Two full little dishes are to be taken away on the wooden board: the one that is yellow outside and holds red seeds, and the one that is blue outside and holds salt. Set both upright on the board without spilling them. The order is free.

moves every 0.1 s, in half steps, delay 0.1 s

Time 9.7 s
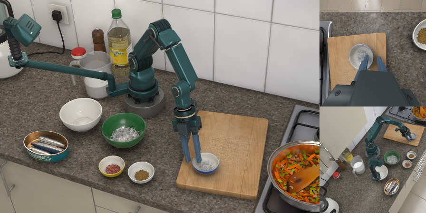C540 R512798539514594467410525535026

R433444502500512502500
R402448498500518500500
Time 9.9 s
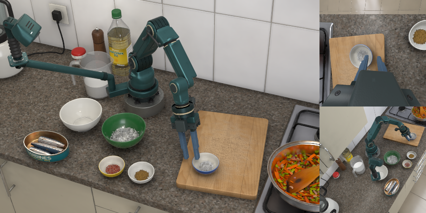C540 R509795540513594467410525536026

R377458497502524500500
R365470500502526500500
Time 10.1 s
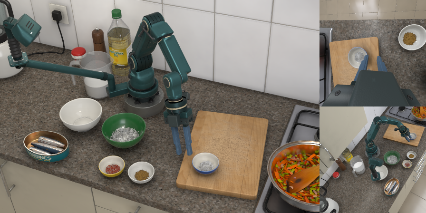C540 R502790540512594467412525540026

R360482507502528500500
R357490515500528502500
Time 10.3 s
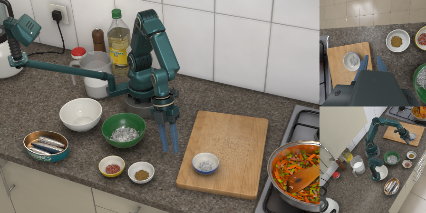C540 R491787539510594466415525546026

R356496523500530502500
R357502531500530502500
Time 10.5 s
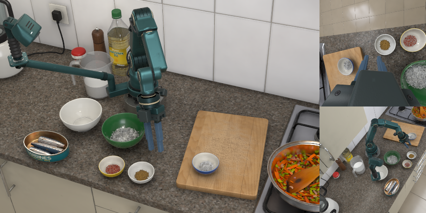C540 R480786540507594466419526553026

R360510538500532500500
R364518546500532502500
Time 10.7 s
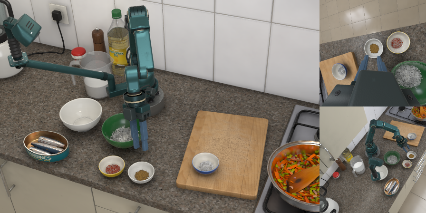C540 R468786542505594465424526559026

R375526547500530502500
R394532546500526504500
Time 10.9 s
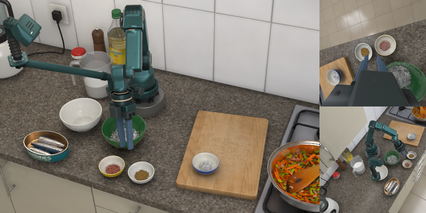C540 R457787546502594465429526566026

R421536537500520502500
R451534524500514502500
